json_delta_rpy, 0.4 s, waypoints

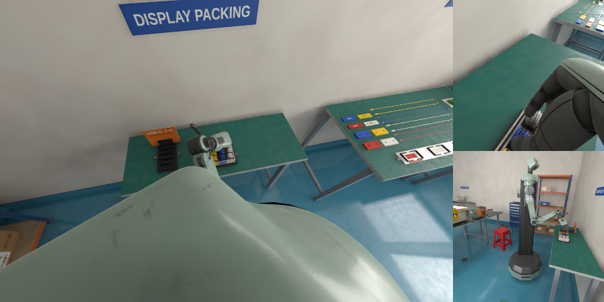R 301 475 907, 7 41 -91, 98 -18 -1, 18, tips 19 30 149, 20 82 150, 8 53 88, -13 48 80. Base. Head 56 59. Camera 69 56 1597, 29 43 -85, 83 -56 0

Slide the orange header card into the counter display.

{"arm": {"position": {"x": -99.3, "y": 84.5, "z": 42.5}, "rotation": {"roll": -12.8, "pitch": -5.8, "yaw": 18.3}, "grip": 0.06, "thumb": {"thumb_x": 0.1, "thumb_y": 8.8, "thumb_z": 0.0}, "index": {"index_x": 0.8, "index_y": -9.2, "index_z": 0.1}, "middle": {"middle_x": -0.1, "middle_y": -0.1, "middle_z": 1.4}, "ring": {"ring_x": 0.0, "ring_y": 0.0, "ring_z": 0.2}}, "base": {"forward": -0.1, "left": 0.0, "turn_left": 0.0}, "head": {"pan": -0.1, "tilt": 0.0}}
